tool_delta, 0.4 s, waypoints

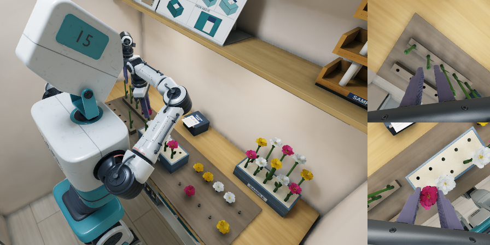R -116 728 836, 17 98 -1, -7 0 -100, 35. L -258 741 1124, 0 100 0, 100 0 -7, 24. Base. Camera 945, 6 68 73, 100 -9 0

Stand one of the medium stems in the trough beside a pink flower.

R486500519500500500493 L499500521500500500500 B500500500
